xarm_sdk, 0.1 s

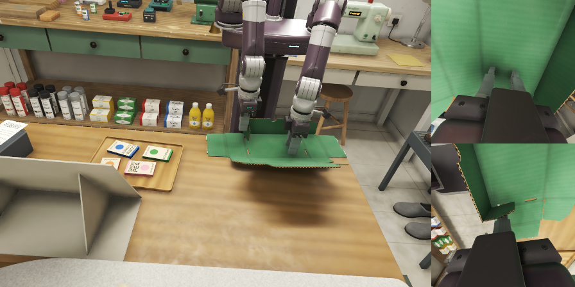R 485 -128 873, 0 0 -100, 100 9 0, 0. L 528 43 835, 0 0 -100, -100 -1 0, 36. Base. Camera 1343 -243 1473, -78 2 -62, -3 100 7
right.set_servo_cartesian([485.3, -127.7, 873.5, 179.9, -0.1, 95.3])
right.set_gripper_position(0)
left.set_servo_cartesian([528.1, 42.7, 834.8, -179.7, -0.1, -89.6])
left.set_gripper_position(325)
base.move(0.0, 0.0, 0.0)

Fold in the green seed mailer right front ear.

right.set_servo_cartesian([481.4, -98.2, 872.7, 179.7, -0.3, 95.3])
left.set_servo_cartesian([525.8, 44.1, 824.0, -179.7, 0.0, -89.7])
left.set_gripper_position(327)
